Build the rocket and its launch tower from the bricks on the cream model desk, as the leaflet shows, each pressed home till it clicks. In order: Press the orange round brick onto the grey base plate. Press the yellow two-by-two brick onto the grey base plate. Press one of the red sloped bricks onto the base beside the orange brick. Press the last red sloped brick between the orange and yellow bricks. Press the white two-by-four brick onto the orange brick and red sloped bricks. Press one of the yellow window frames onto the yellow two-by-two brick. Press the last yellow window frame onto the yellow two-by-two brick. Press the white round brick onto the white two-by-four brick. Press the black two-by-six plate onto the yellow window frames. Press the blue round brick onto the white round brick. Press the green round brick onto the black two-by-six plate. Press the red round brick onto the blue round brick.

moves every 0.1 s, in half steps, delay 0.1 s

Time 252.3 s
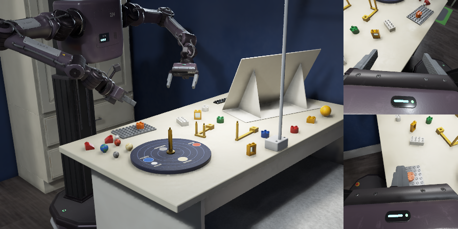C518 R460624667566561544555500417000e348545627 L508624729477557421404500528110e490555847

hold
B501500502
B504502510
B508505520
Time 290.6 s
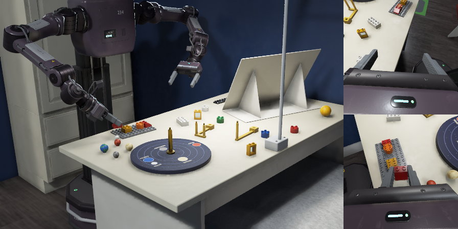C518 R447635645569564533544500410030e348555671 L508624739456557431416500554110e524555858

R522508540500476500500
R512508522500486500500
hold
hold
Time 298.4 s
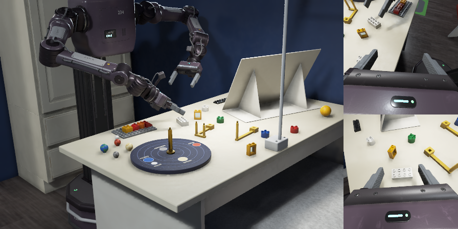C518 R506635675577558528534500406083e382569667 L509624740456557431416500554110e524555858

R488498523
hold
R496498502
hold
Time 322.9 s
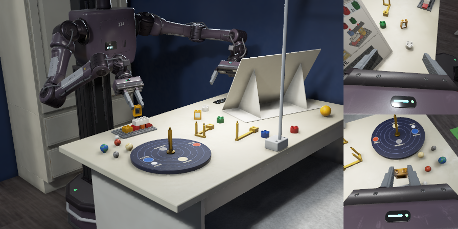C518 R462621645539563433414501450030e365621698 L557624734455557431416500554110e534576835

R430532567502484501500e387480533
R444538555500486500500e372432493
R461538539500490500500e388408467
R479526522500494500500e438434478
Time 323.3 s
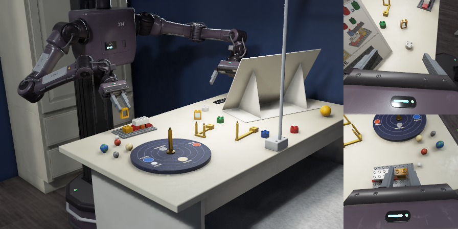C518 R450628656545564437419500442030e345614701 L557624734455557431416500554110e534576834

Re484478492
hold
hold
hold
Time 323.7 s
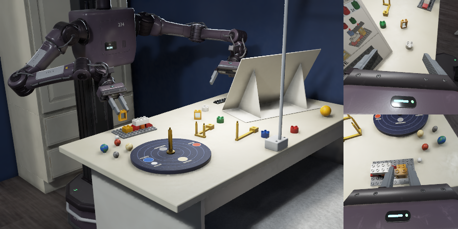C518 R449630658546564438420500440030e337606698 L557624734455557431416500554110e534576834

hold
R509500486
R520502472503500499500
R522506469
R520508472
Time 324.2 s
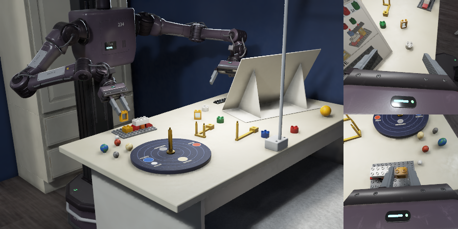C518 R451630655546564439420501440030e341609698 L557624734456557431416500554110e534576834

R513508480500502500500
R507510488
R503510495
R498508499
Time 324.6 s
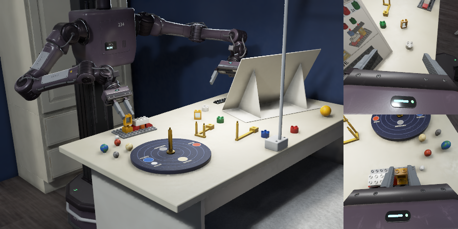C518 R455633650545565439419501441030e344610696 L557624734456557431416500554110e534576835

R496508500
R497508501
R499510502
R498516503
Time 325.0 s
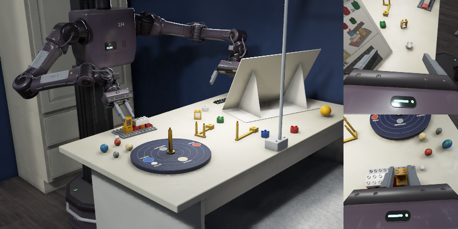C518 R455634650545564438419501441030e342607694 L557624734456557431416500554110e534576834

R495520504
R495524504
R495526504504498505500
R496524502
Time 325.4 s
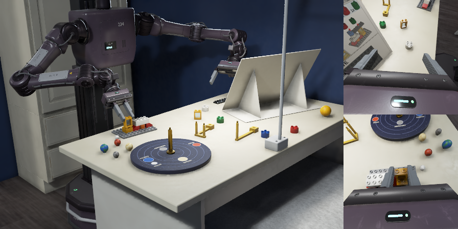C518 R455634650546563437419502442030e341604693 L557624734456557431416500554110e534576834

R499518502
R499512502
R499510502
hold
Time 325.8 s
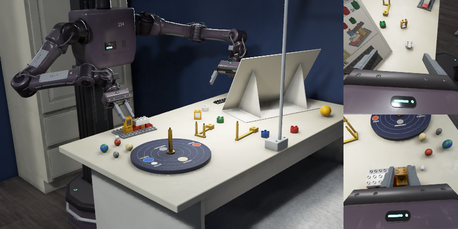C518 R455634650546564438419501441030e342607694 L557624734455557431416500554110e534576834

hold
hold
R497522505
R494532506500500500500
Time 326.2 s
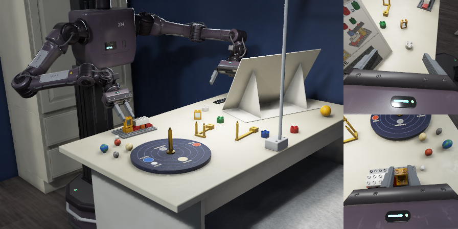C518 R455634650546564438419501441030e342606693 L557624734456557431416500554110e534576834

R493534507
R494532506
R498512499
R499500497
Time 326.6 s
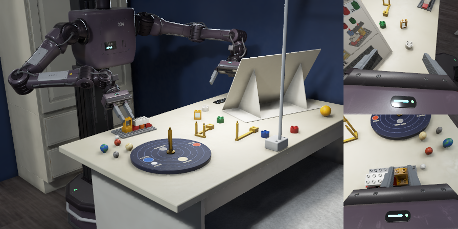C518 R455636650547563438419502441031e340603692 L557624734456557431416500554110e534576834

R499498497
R499498497499500502500
hold
hold
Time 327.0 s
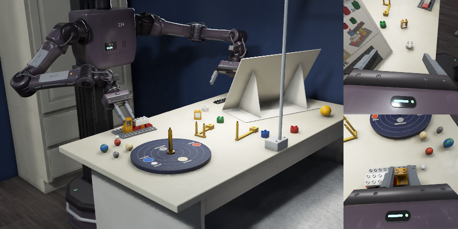C518 R455636650546564438419501441031e341605693 L557624734456557431416500554110e534576834

R497498501500500500514
hold
R499498502
hold
hold
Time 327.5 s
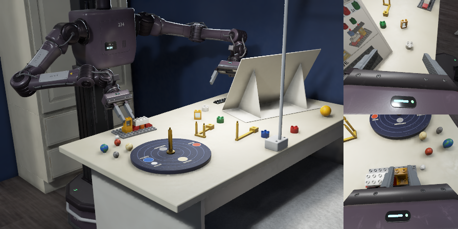C518 R455636650546564438419501441034e341605693 L557624734456557431416500554110e534576835

hold
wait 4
R499500502
hold
hold
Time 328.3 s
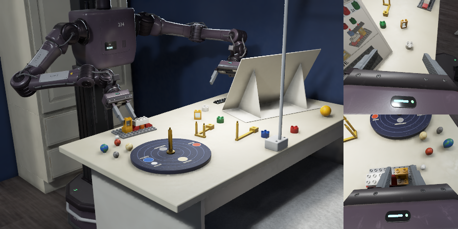C518 R455636650546564438419501441045e342605693 L557624734456557431416500554110e534576834

hold
R498482499 L483490482500494500460
R498464499500498500500 L466482460500488500460
R493446496500494500500e536548525 L451480446500482500460
R484438488498488499500e538546526 L446480435500478500500
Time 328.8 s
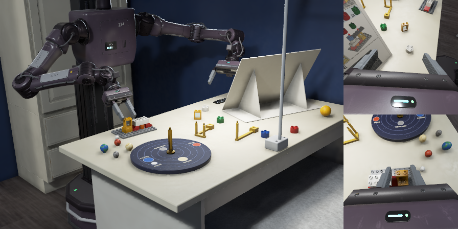C518 R455630650547564439420501440045e346611696 L553622728460558429413500549110e533578837

R467442477498480499500e507512511 L443484429498476499500
R456454468498470499500e473478497 L442492428498476499460
R452460463498466499500e456468498 L439504428500476500467
R452466463498466499500 L440514429500478500500
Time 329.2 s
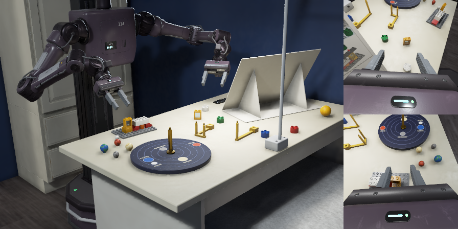C518 R450619645556563446430501429045e344611698 L542619714472558423406500535070e532581837

R456468465498466496500 L446524433498478499500
R455470467498464496500 L451534439498480499500
R455474467498464496500 L462542455500484500500
R454478468498466496500e472456485 L475540472500490500500
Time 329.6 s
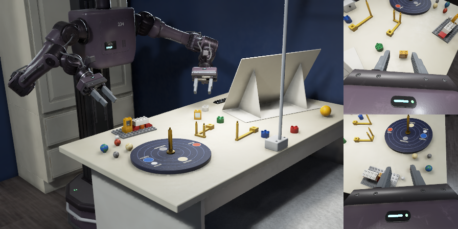C518 R439613637570561462451501413045e336606699 L530625699485557420402500519052e531589829

R454478468498466496500e467440477 L489526488
R455478470499466497500e472434473 L496506500500498500500
R461482475499472497500e481440474 L499498502
R470488481499478497500e491454477
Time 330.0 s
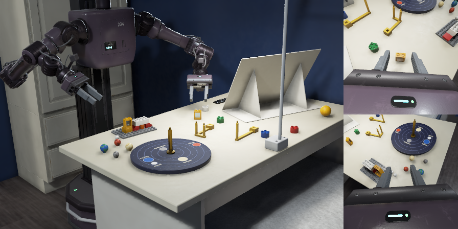C518 R429608629579558481476500403045e330594695 L526631694489558419401500514052e530593826

R482492491498486499500
R496496500
hold
hold
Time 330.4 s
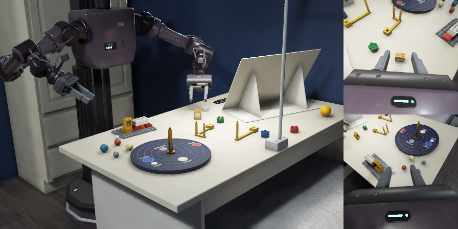C518 R425607626581557489487500401045e329588692 L526631694489558419401500514052e530593826

hold
hold
L502498504
R501498506 L504500505
hold
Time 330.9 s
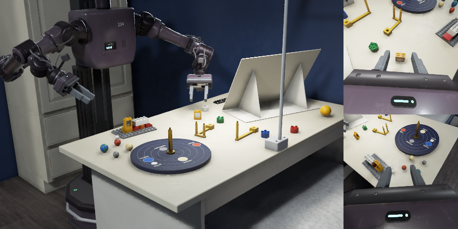C518 R425607626581558489487500401045e329588692 L527631694489558419401500514052e530593826

hold
hold
L495514485
L491530473497502501500
R499498502 L492538479
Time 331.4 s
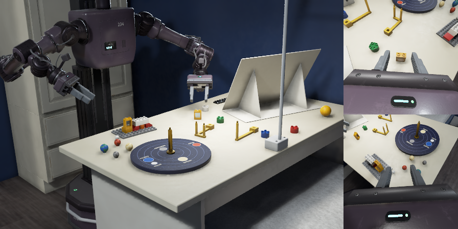C518 R425607626581558489487500401045e329589692 L526633692488557419401500514052e529595823

L496538491
L498532499
L500524504
L500512504
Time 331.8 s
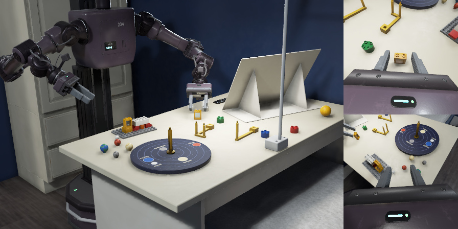C518 R425607626581558489487500401045e329589692 L525640690488557419401500515052e528598822

hold
hold
hold
L501498503500500500460
L501498503500500500460
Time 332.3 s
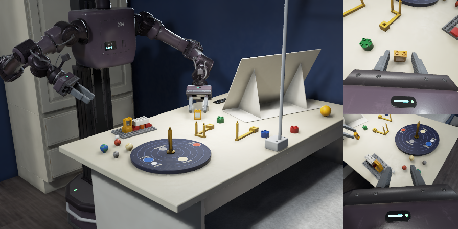C518 R425607626581558489487500401045e329589692 L525642690488557419401500515052e528598822

L501498503500500500460
L501498503500500500460
L501498503500500500468
hold
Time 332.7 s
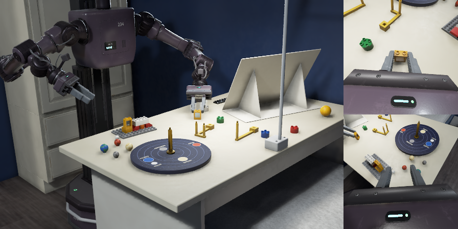C518 R425607626581558489487500401045e329589692 L525642690488557419401500515031e528598822

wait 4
L499482502
L496462500500498500500
L480446494500494500500
L460440489500490500500
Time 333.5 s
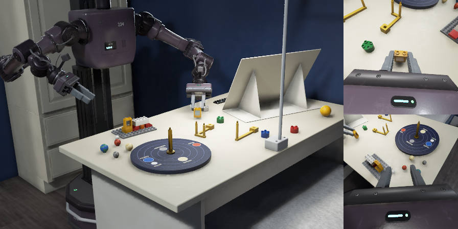C518 R425607626581558489487500401045e329589692 L525638690488557419401500514031e528597822

L439438480500484500500
L426438475500480500500
L417446471498476499500
L414454472498476499500
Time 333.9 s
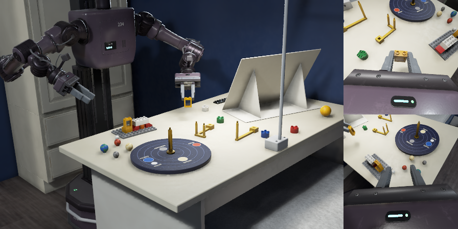C518 R425607626581558489487500401045e329589692 L513625685498557418400500503031e528598816

L411464472500476500500
L409474471500474500500
L408482470500472500500
L406490469500472500500
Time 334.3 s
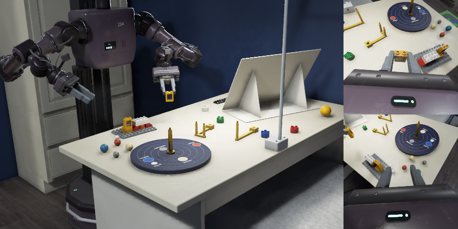C518 R425607626581558489487500401045e329589692 L493617678514557419401500483031e523603798

L405498471500474500500
L407506472500474500500
L408518473498474499500
L410526474498474499500
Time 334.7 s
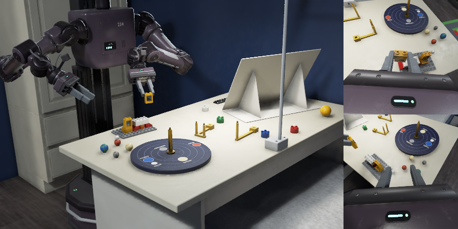C518 R425607626581558489487500401045e329589692 L472617671530557424407500464031e510606777

L414536474500474500500
L418544477500476500500
L433544482500482500500
L451540488499488502500
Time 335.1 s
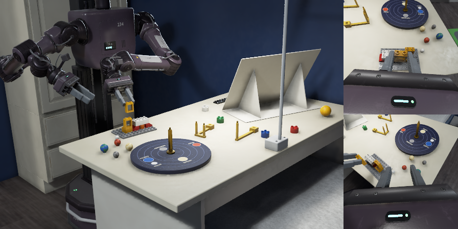C518 R425607626581558489487500401045e329589692 L452625664545557431416500446031e495601760

L474524496499494502500
hold
hold
hold
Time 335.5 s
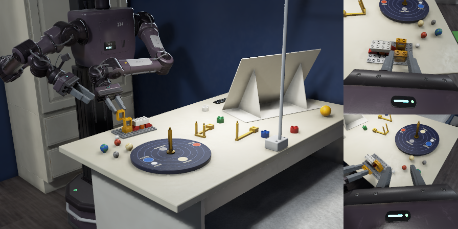C518 R425607626581558489487500401045e329589692 L445630663549557434420500441031e488600755

L510498488
L519500474502500501500
L519498474
L516498482
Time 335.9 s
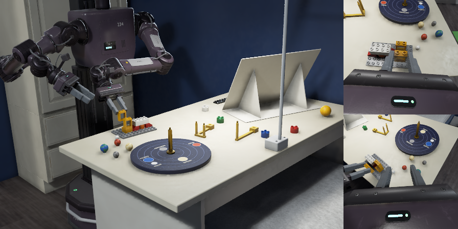C518 R425607626581558489487500401045e329589692 L448631659549557434420500441031e488599755

L513498487499500502500
L510500492
L506508494
L505518496
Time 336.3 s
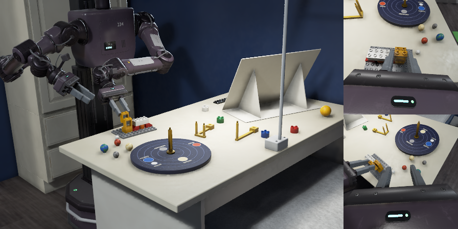C518 R425607626581558489487500401045e329589692 L450631656548558434419499441031e488598754

L504516498500502500500
L502510501
L501506503
L501508503
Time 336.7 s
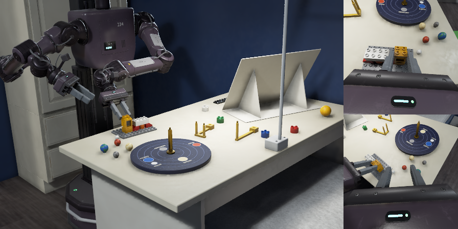C518 R425607626581558489487500401045e329589692 L451634654548558434419499441031e488597754

L500510504
L500516504
L502516504
L502518504
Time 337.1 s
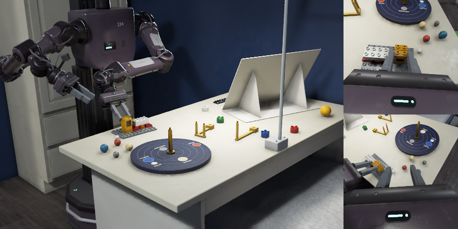C518 R425606626581558489487500401045e329589692 L451636655548557433419499441031e488597754

L502520504
L502518504
L503512502
L502506501505500503500
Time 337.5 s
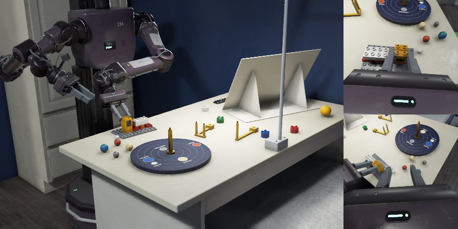C518 R425607626581558489487500401045e329588692 L451636655548556433419499441031e488597753

L502504501
hold
hold
hold
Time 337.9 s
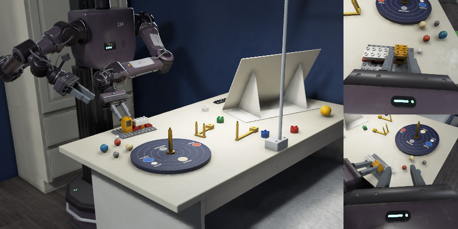C518 R425607626581558489487500401045e329589692 L451636655548558434419499441031e488597754

L501504503502500501514
hold
hold
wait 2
L501498503
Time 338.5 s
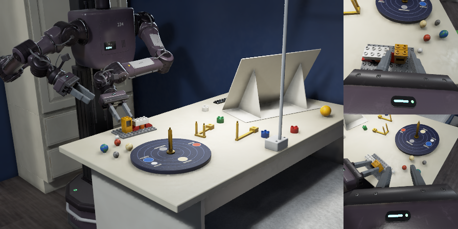C518 R425607626581558489487500401045e329589692 L451636654548558434419499441045e488598754

hold
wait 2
L501480503498500499507
L504460505
L518448516500500500500
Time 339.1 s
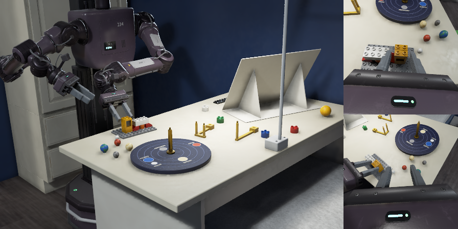C518 R425607626581558489487500401045e329589692 L451633655548558434419499441045e489597754

L536448532
L558456551502498501500
L577470562
L583482567502500501500
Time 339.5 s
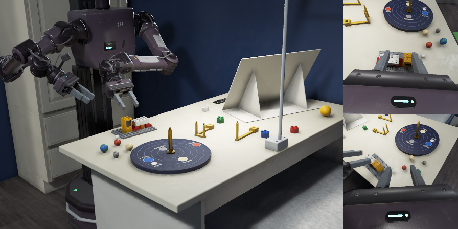C518 R425607626581558489487500401045e329589692 L461623663548559435419499441052e498603763

L584488569502500501500
L584494569502498501500
L584498569
L584500569502498501500
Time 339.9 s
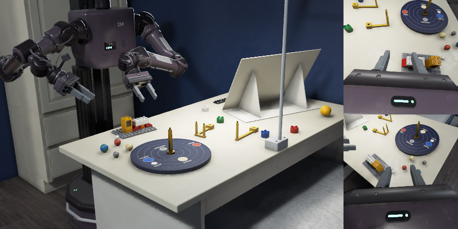C518 R425607626581558489487500401045e329589692 L477621676547560435419499441052e506609777

L586502570
L584506569503498499500e525518596
L584508569e516512598
L584510569502498501500e509510595
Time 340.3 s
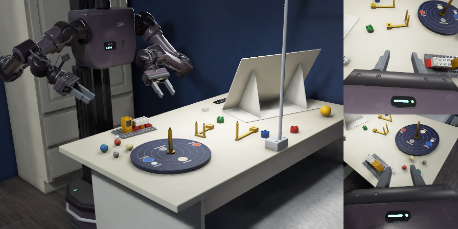C518 R425607626581558489487500401045e329589692 L496622691547561437420500440052e512615798

L584512569e501502595
L582518568502498501500e505494590
L582520568502498501500e509480586
L582524568
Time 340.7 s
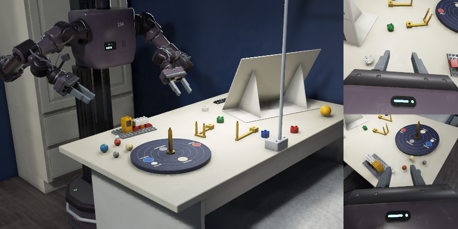C518 R425606626581558489487500401045e329589692 L515625706547562438421500439052e514616819

L577528565502500501500
L563534554e515448571
L546536539502498501500
L525522520
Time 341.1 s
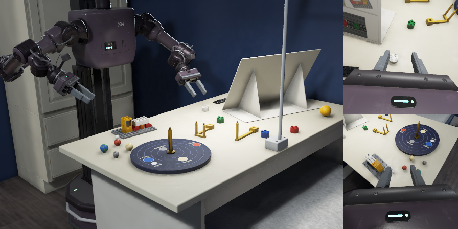C518 R425606626581558489487500401045e329589692 L531632719547564439421500439052e518605839

L507506507
hold
hold
L506516490
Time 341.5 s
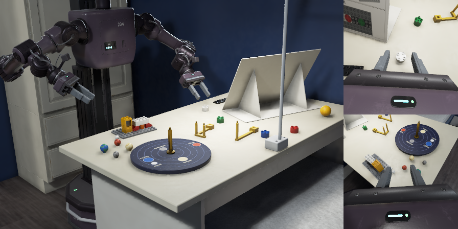C518 R425607626581558489487500401045e329589692 L535635721547564439421500439052e519602843

L512534477
L512542481
L505542492
L500534500
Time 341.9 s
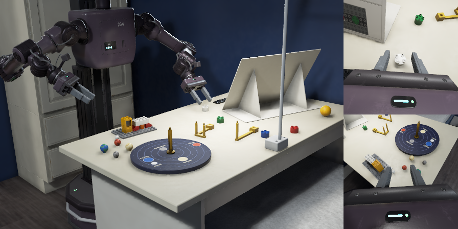C518 R425607626581558489487500401045e329588692 L537641718547564440421500438052e519603840

L500524504
L500512504
hold
hold
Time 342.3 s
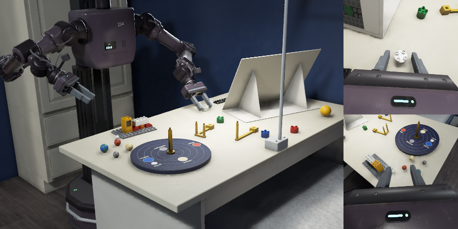C518 R425607626581558489487500401045e329589692 L537647718547564439421500438052e519603840

L500500500500500500460
L499500502500500500460
L501498503500500500460
L501498503
L501498503500500500464
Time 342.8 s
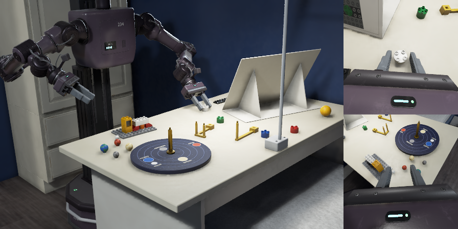C518 R425607626581558489487500401045e329589692 L537647717547564440421500439031e519603840

hold
hold
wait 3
L497482501
L492464497
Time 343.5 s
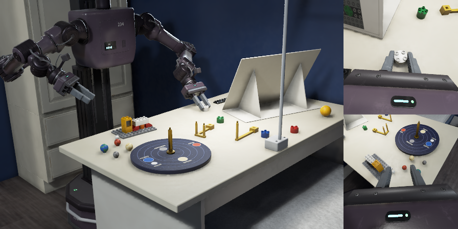C518 R425607626581558489487500401045e329589692 L537647717547564440421500439030e519603840

L472456485500504500500
L448458470500506500500
L429468455500508500500
L415478447500510500500
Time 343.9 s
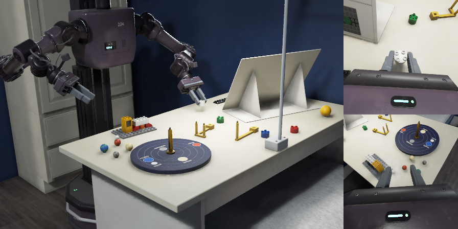C518 R425607626581558489487500401045e329589692 L529638712545564438419500441030e518608832

L408484444500510500500
L408486444497512501500
L408486444497512501500
L409486445500510500500
